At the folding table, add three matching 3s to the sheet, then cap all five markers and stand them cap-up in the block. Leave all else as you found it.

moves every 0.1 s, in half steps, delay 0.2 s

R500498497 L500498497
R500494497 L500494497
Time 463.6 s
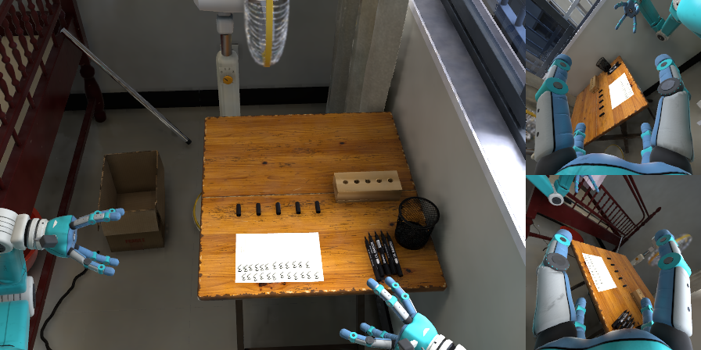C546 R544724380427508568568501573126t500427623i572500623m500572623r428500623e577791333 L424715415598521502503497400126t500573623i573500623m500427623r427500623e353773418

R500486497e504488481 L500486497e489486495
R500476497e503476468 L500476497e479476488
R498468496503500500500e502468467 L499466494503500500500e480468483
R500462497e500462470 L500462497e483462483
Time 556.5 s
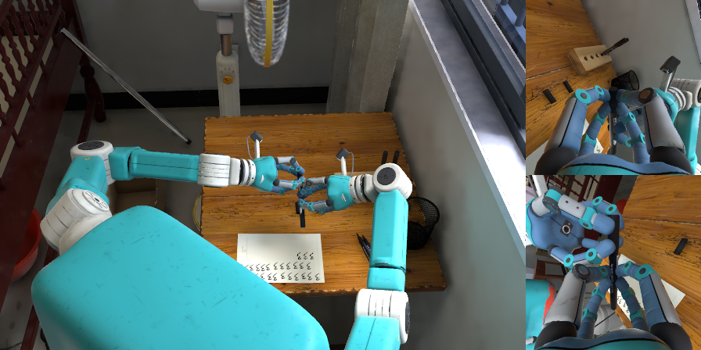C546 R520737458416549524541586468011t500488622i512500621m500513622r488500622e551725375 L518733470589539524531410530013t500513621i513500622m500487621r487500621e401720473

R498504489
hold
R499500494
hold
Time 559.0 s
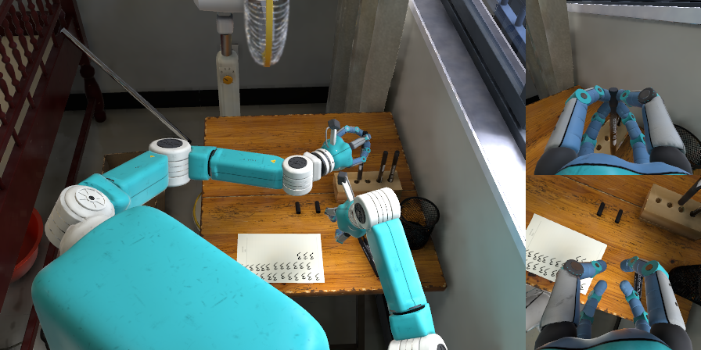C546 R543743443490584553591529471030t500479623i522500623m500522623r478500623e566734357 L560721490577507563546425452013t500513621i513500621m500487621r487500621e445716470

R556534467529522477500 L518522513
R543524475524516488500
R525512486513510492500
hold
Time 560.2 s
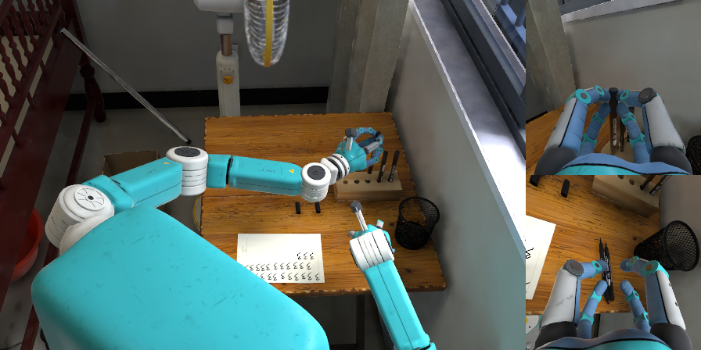C546 R558752438520576562589513456030t500479623i522500623m500522623r478500623e569742341 L567727495576500565547432444013t500513621i513500621m500487621r487500621e455717464

R503498520457500515500 L498526499
R501498516462500512500 L498522499500498500500
R499498512471500509500 L500520497
R499498504484500505500 L498510499
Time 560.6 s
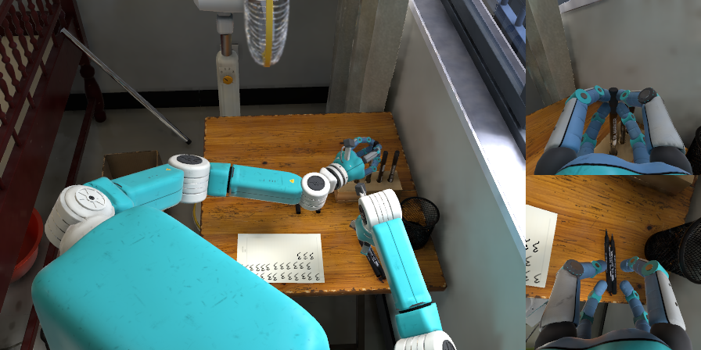C546 R559753442511594533588507452030t500479623i522500623m500522623r478500623e569732357 L567735495576500565547432444013t500513621i513500621m500487621r487500621e455721461

L500500500
hold
hold
L498496499t500479486i469501476r529501479
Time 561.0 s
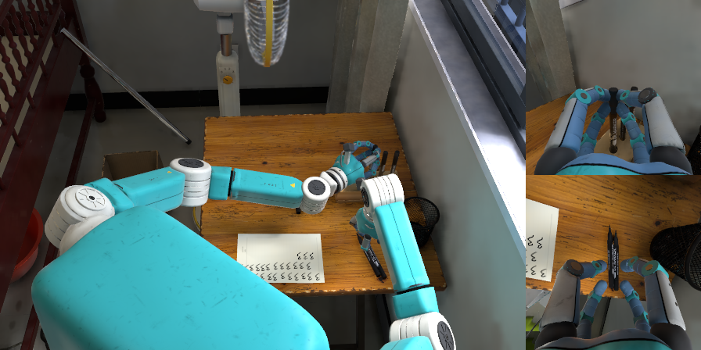C546 R559753442507597523587505452030t500479623i522500623m500522623r478500623e567727364 L567737495576500565548432445013t500513621i513500621m500487621r487500621e456722460

L498498499i469501476r529501479
L498508499i469501476r529501479
L498520499i469501476r529501479
L498524499i469501476m501528481r529501479
L500522497t500484490i475501483m501522486r523501485
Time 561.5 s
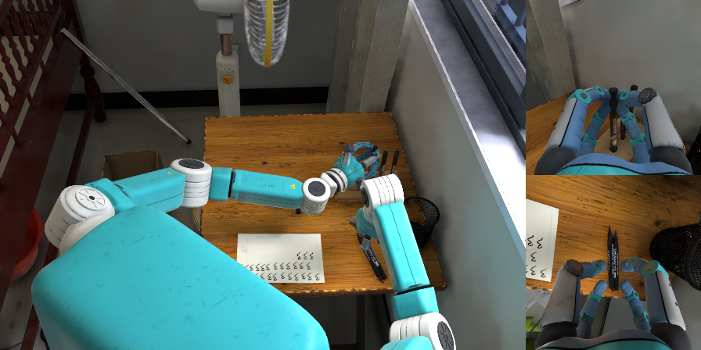C546 R559753442508597523587505452030t500479623i522500623m500522623r478500623e567727363 L567739495576500565548432445013t500513621i513500621m500487621r487500621e456723460

L498512499t500494497i491500495m500508496r509500496
L498502499t500501500i501500500m500499500r499500500
Lt500502500i502500500m500498500r498500500
Lt500503500i502500500m500498500r498500500
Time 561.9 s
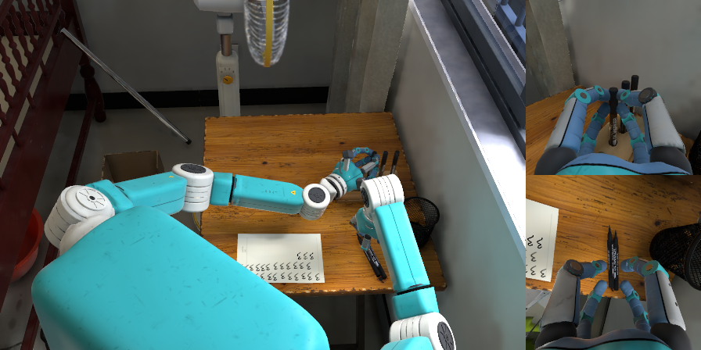C546 R559753442508597523587505452030t500479623i522500623m500522623r478500623e567727363 L567743495576500565547432444015t500514622i514500622m500486622r486500622e456725458

Lt500503500i503500500m500497500r497500500
Lt500506500i507500500m500493500r493500500
Lt500507501i508500501m500492501r492500501
Lt500504501i505500501m500494501r494500501
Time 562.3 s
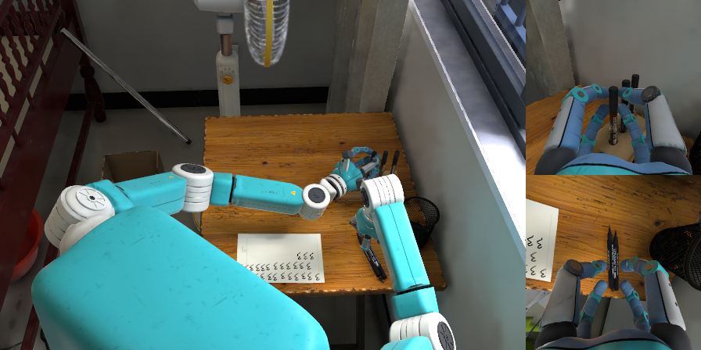C546 R559753442508597523587505452030t500479623i522500623m500522623r478500623e567727363 L567743495576500565548432445022t500518622i517500622m500483622r483500622e456725458

Lm500497501r497500501
hold
hold
Lt500501500
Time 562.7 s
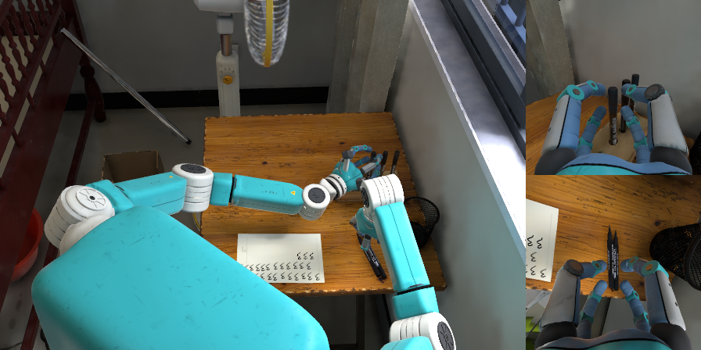C546 R559753442508597523587505452030t500479623i522500623m500522623r478500623e567727363 L567743495576500565548432445034t500523623i523500623m500476623r476500623e456725458

L494496495
L488496489
L475494480
R500500500 L462490470499500502500t500498500i498500500m500502500r502500500
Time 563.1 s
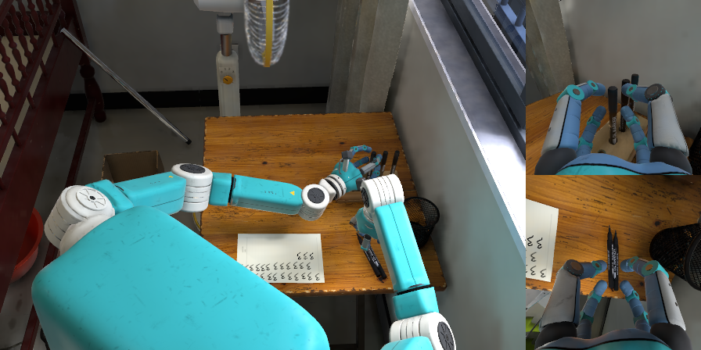C546 R559753442508597523587505452030t500479623i522500623m500522623r478500623e567727363 L566743494576500565548432445035t500524623i523500623m500476623r476500623e456725458

R497512500492500504500 L455492470491502506500t500496499i494500498m500506498r506500498
R494526501483500507500 L454496474482504514500t500498500i499500500m500502500r502500500
R495536504475500507500 L453502483470506525500t500496499i494500498m500506498r506500498
R496540502475498507500 L452506488459506532500t500500501i502500501m500499501r499500501
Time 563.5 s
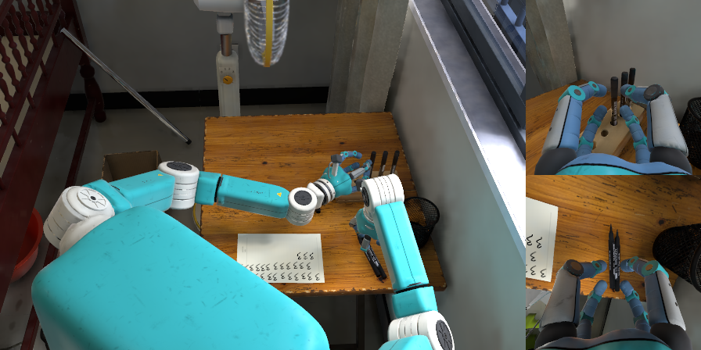C546 R559756442505598519587504451030t500479623i522500623m500522623r478500623e566727364 L558743488576506565550431448029t500522623i520500622m500479622r479500622e448727462

R494538501481498506500 L451508489454506536500i502500501
R497536500486500505500 L453510490450504538500
R498532499 L453510490449496537500t500501500
R498524499497500500500 L453510490448488534500
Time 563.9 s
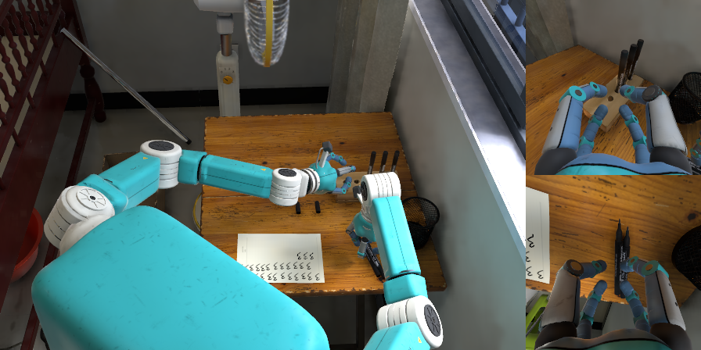C546 R558765443501600502588500452030t500479623i522500623m500522623r478500623e562724370 L547746486572543554565432467028t500521623i521500623m500479623r479500623e439719471

R491512496 L455512490451478534500
R482500494 L457512491452472532500
R480498493 L461510492456466530500e524492495
R482496494 L463510493459462529500
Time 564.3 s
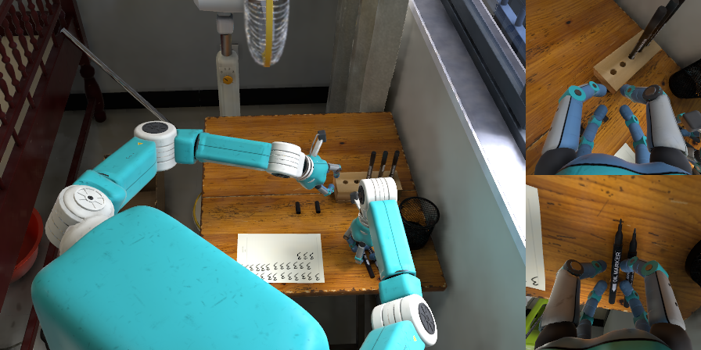C546 R556769442500600499588500452029t500479623i521500623m500522623r478500623e560725371 L537750484551577539583444501030t500522623i521500623m500479623r479500623e438709475

R496492499 L466510493462458529500
R510490503 L466510495464456529500
R515496503 L468510497464456529500
R510506503 L468510497466458527500
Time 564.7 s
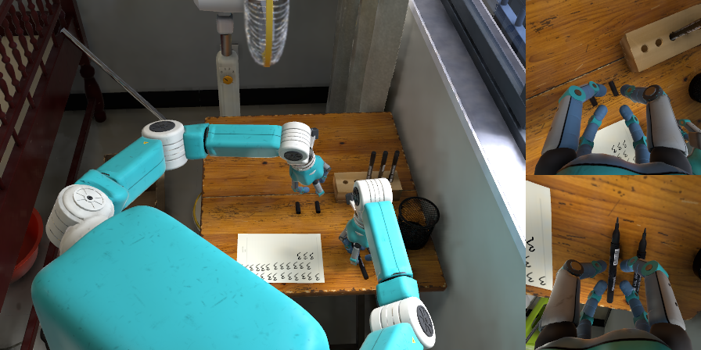C546 R555769442500600500587500452029t500479623i521500623m500522623r478500623e559726370 L528753482523595523586469541030t500522623i521500623m500479623r479500623e443707474

R503508500 L472506497472466522500
R495508496 L480506498478474516500
R491508496 L488502499487484511500
R491504496r497500502
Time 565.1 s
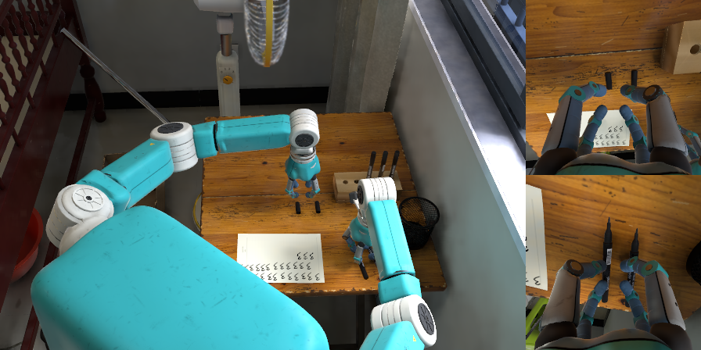C546 R556769442500600500588500452030t500479623i521500623m500522623r480500622e559725371 L521755481501600504573497568030t500522623i521500623m500479623r479500623e448706472

R492488497r495500503
R496470499
R496448505
R496440509r501500500e508470516
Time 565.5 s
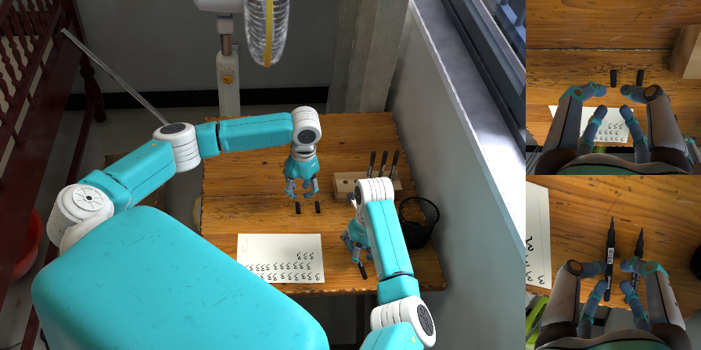C546 R555768442500600499587500452030t500479623i521500623m500522623r478500623e559725371 L520756481497600500570502572030t500522623i521500623m500479623r479500623e450706471

R493442513e507466517
R496452509e501472516
R496472505
R499490502
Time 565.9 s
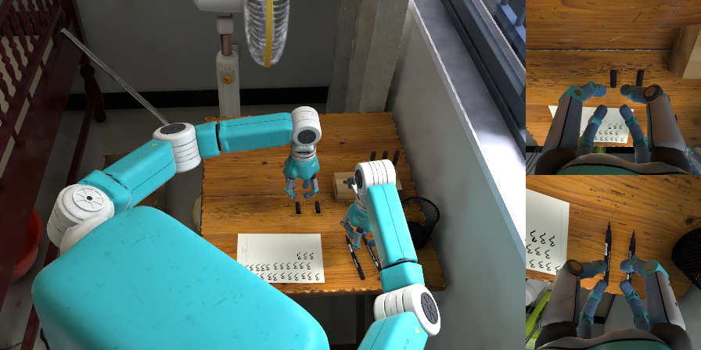C546 R554756444500600500587500452030t500479623i521500623m500522623r478500624e561720374 L520756481497600500570502572030t500522623i521500623m500479623r479500623e450706471

hold
hold
R492520494500506500500 L498528499
R488544489500510500500 L498558499
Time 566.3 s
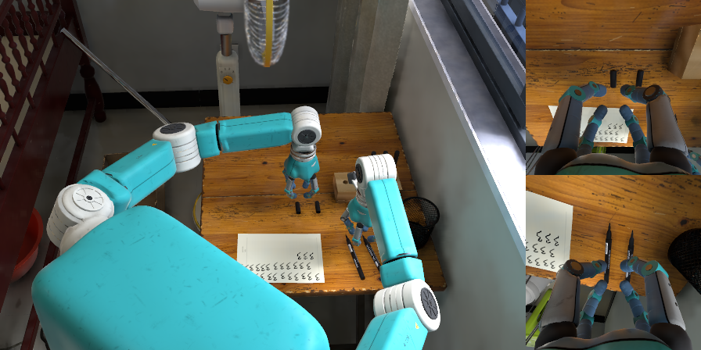C546 R554754445500600499587500452030t500479623i521500623m500522623r478500623e560718375 L520756481497600500570502571030t500522623i521500623m500479623r479500623e450706471

R488552489500510500500 L500568500
R490544490501508498500 L500556500
R492536494500506500500 L498544499
R497530498500502500500 L500530500
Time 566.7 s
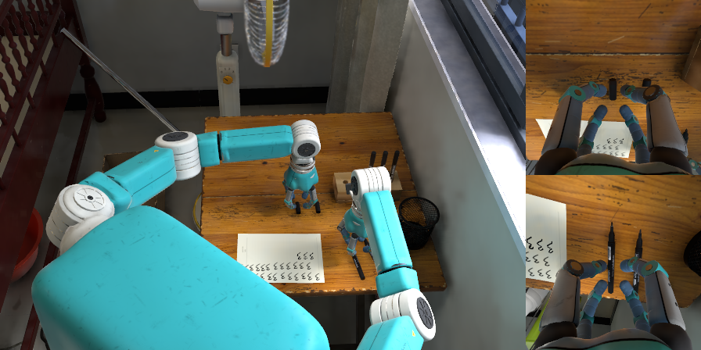C546 R552763443500600500584500446030t500479623i521500623m500522623r478500623e559723373 L520768481497600500570502571030t500522623i521500623m500479623r479500623e450711469

R501526498 L500516497
R500524497 L498504499
R500514500
R500504500
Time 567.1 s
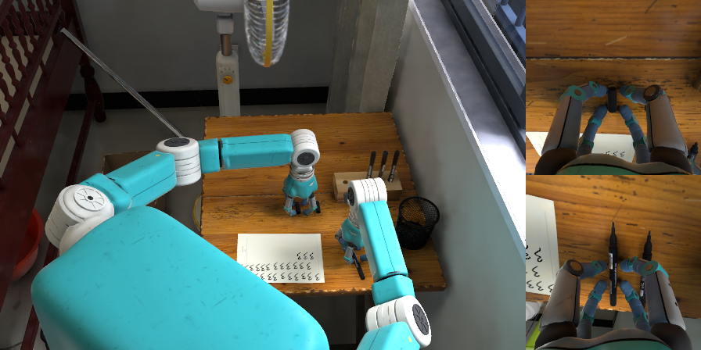C546 R552771442500600500583500445030t500479623i521500623m500522623r478500623e557726371 L520773481498600501570501571029t500521623i522500623m500479623r479500623e450714468

Rr499500500
Rt500503500i497500500m500497500r504500500 Lt500496500i496500500m500504500r503500500
Rt500504500i496500500m500496500 Li495500500r504500500
Rt500504500 Lt500495500m500505500
Rt500504500i496500500m500496500r505500500 Lt500495500i495500500m500505500r504500500
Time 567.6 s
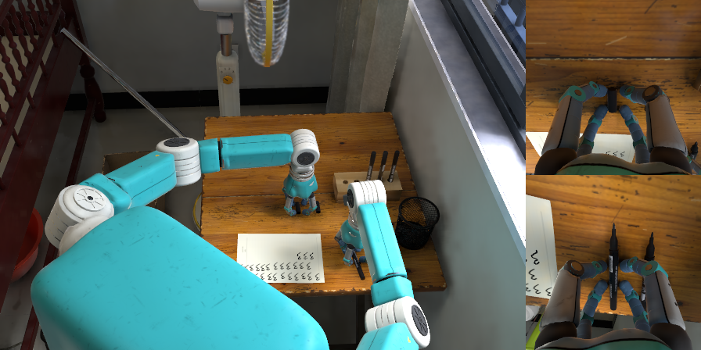C546 R551771443500600500583500445027t500480623i520500623m500520623r479500623e557727371 L520773481498600501570501571026t500520623i520500623m500480623r480500623e450714468

Rt500504500i496500500m500496500 Lt500495500i495500500m500505500r504500500
Rt500504500i496500500m500496500r505500500 Lt500497500i495500500m500505500r505500500
Rt500499500i501500500m500496500r505500500 Lt500495498i493500497m500507497r507500497
Rt500504498i494500497m500494497r506500497 Lt500486492i480500488m500520488r520500488
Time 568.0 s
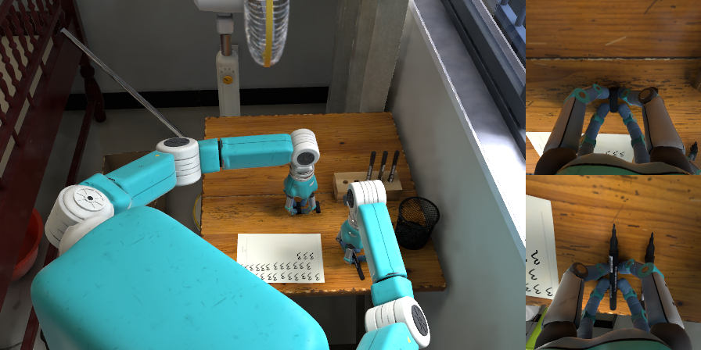C546 R551771443500600500583500445019t500484623i517500623m500517623r483500623e557727371 L520773481498600501570501571018t500516624i516500624m500484624r483500623e450714468

Rt500514492i480500489m500481489r519500489 Lt500478485i469500477m500530477r530500478
Rt500522486i469500479m500471479r529500479 Lt500477484i468500475m500532475r531500476
Rt500523484i468500476m500469476r531500476 Li470500477m500530477
Rt500521485i470500477m500470477r530500477 Lr529500478
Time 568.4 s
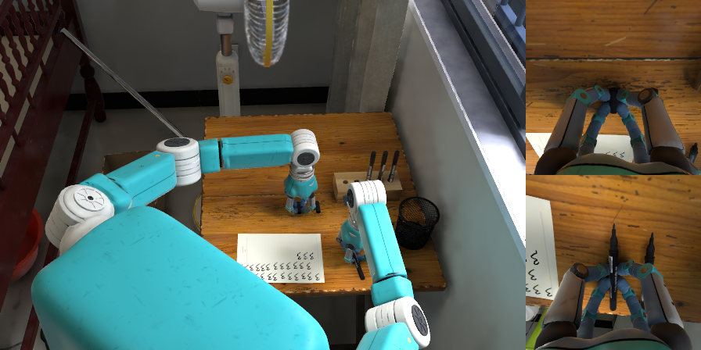C546 R551772443500600500583500445014t500487622i514500622m500514622r487500622e557727371 L520773481498600501570501571013t500513622i513500622m500487622r486500622e450714468

Rt500521486m500471478r529500478
hold
hold
R498474499 L497476498
R497452498500500503500 L496450495501500498500
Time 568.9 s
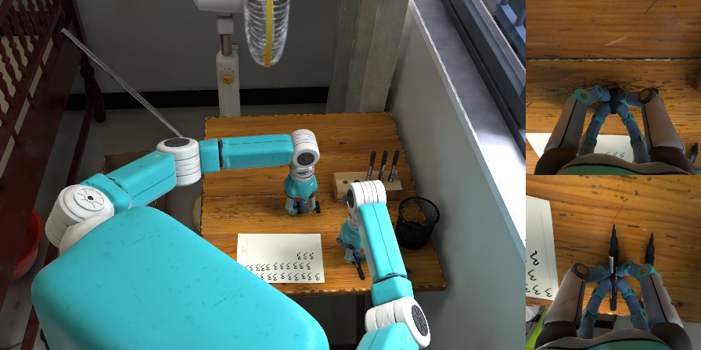C546 R551772443500600500583500445011t500488621i513500621m500513621r488500621e557727371 L520773481498600501570501571012t500513622i513500622m500487621r487500621e450714468

R487444501505496514500 L497436493508504486500
R476452502510490524500 L494442488513508472500
R464458506515486538500 L491444481518510459500
R454462506518484547500 L491444479521512451500
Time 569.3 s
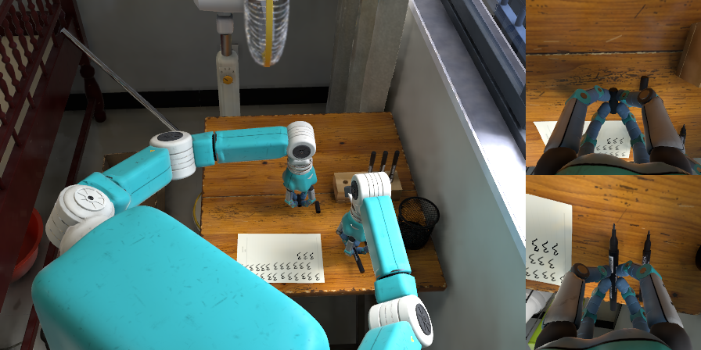C546 R549763443493600502584507447011t500488621i513500621m500513621r488500621e558725371 L520764480505600504571493570012t500513622i513500622m500487621r487500621e447712471

R451464506519482549500 L490446476523514448500
R450464508521480550500 L490446476522514446500
R450464508520480551500 L490446476522514446500
R450466508520482551500e488510499 L492448477524514446500
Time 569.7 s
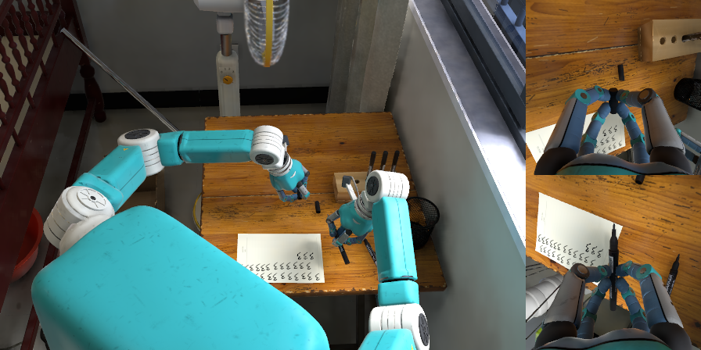C546 R539755445459590512582542461011t500488621i513500621m500513621r488500621e558728370 L519752476542589517568456559012t500513622i513500622m500487621r487500621e428714476

R451468506518484550500 L492448477524514446500
R455470507517484545500 L492448477523514448500
R467474511514488532500 L492454480520514452500
R479478515508494520500 L493462483517512460500
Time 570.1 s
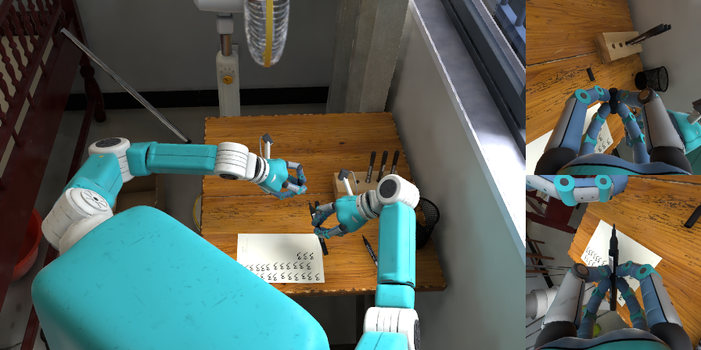C546 R527747447427566515563575479011t500488621i513500621m500513621r488500621e555730370 L519740471575561524549423541012t500513622i513500622m500487621r487500621e411720474

R490486510503496510500 L494478491510506475500
L498492496
hold
hold
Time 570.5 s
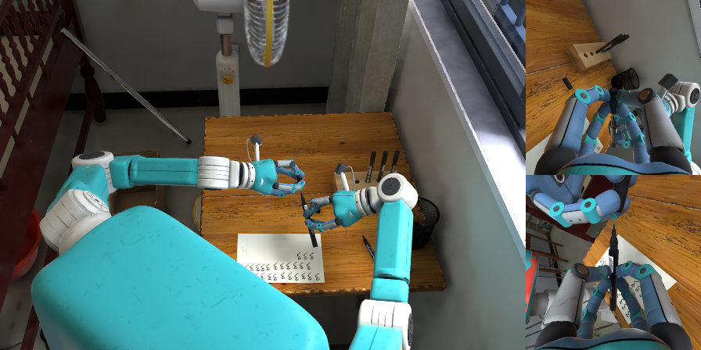C546 R523744449418555514553583487011t500488621i513500621m500513621r488500621e552729372 L518734468589539524531410530012t500513622i513500622m500487621r487500621e401725470

hold
hold
L500498500
L500500500
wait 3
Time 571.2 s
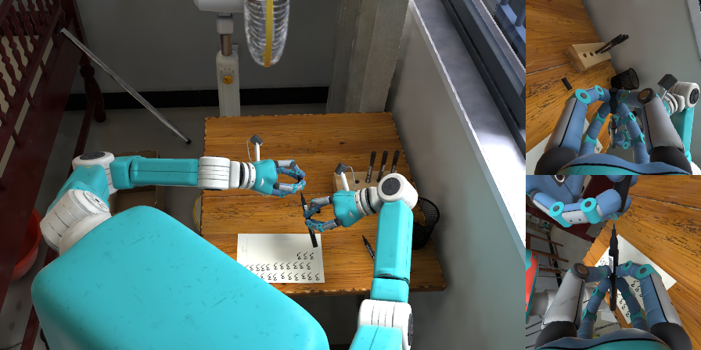C546 R523744449418555514554583486011t500488621i513500621m500513621r488500621e552729372 L518734468589539524531410530012t500513622i513500622m500487621r487500621e401726470

R496488512
R493480527
R491478526
R495484516
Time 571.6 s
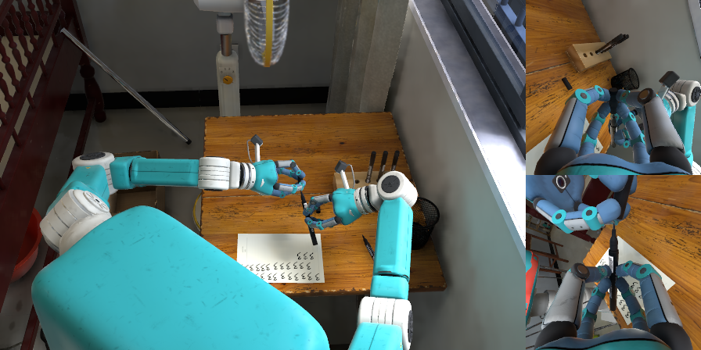C546 R523742451418555514554583487011t500488621i513500621m500513621r488500621e552727373 L518734468589539524531410530012t500513622i513500622m500487621r487500621e401726470

R500490510502502501500
R501496506500506503500
R502498501496510505500
R498496499493514507500
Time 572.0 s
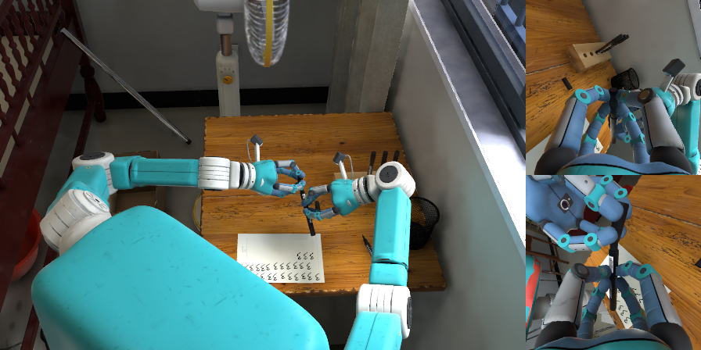C546 R523740455417554515553584486011t500488621i513500621m500513621r488500621e551722377 L518734468589539524531410530012t500513622i513500622m500487621r487500621e401726470

R491494499487520511500
R486490499486524512500
R487486508491516509500
R491484516
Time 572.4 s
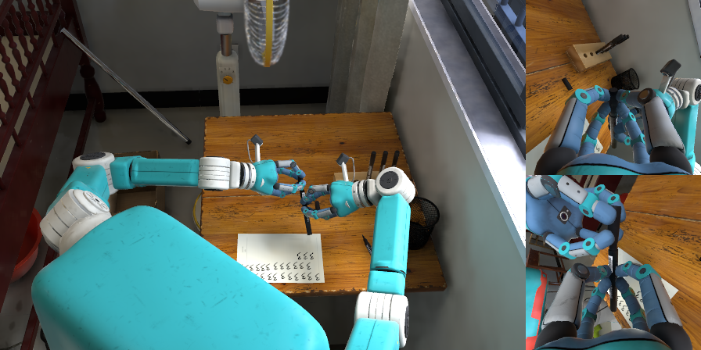C546 R521740455416550521545585474011t500488621i512500621m500512621r488500621e550726375 L518734469589539524531410530012t500513622i513500622m500487622r487500621e401726470

R496484519
R498482520
R498482516
R497488510
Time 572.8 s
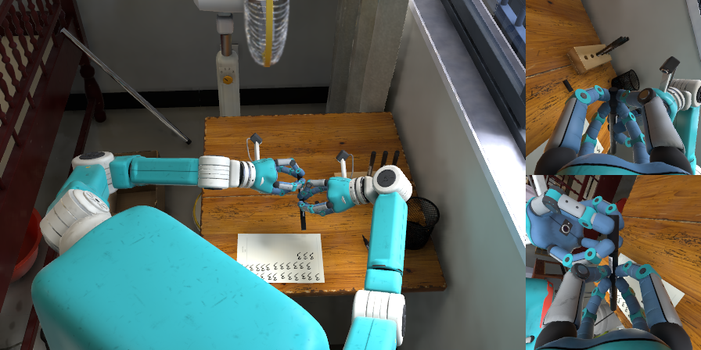C546 R520738458416549523542585469011t500488621i512500621m500512621r488500621e549726376 L518734470589539525531410530012t500513622i513500622m500487621r487500621e401726470

R498496496 Li469500476r528500479
R498500486
R499504482
R499504484
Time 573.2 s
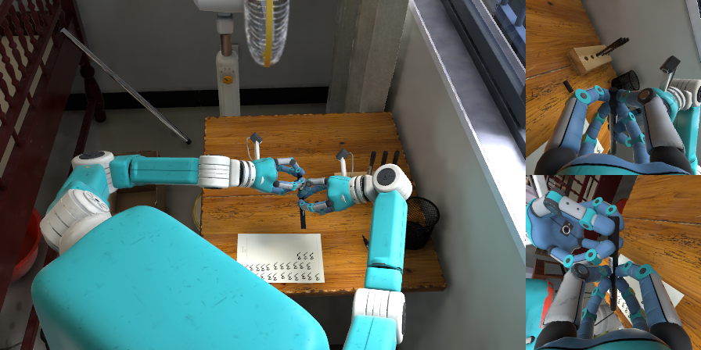C546 R520738458416549524542586469011t500488621i512500621m500512621r488500621e549725376 L518734470589539525531410530012t500513622i513500622m500487621r487500621e401725470

R500504490500500500500
R500500493
R499500494i471499478r528499479
Ri471499478r528499479
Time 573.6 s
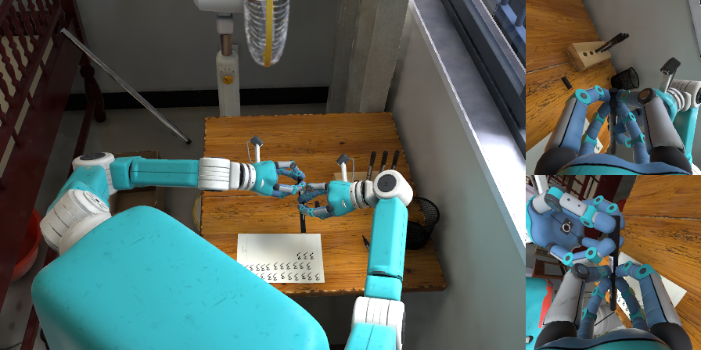C546 R520738456416549525541586469011t500488621i512500621m500512621r488500621e549729374 L518734468589539523531410531012t500513622i513500622m500487621r487500621e401726470

Rt500516490i477499484m500477485r523499485
R498498499t500506497i491500496m500492496r508500496
R499496502t500499500i501500500m500501500r499500500
Rt500498500i502500500m500502500r498500500
Rt500497499i502500499m500502499r498500499
Rt500497500i503500500m500503500r497500500
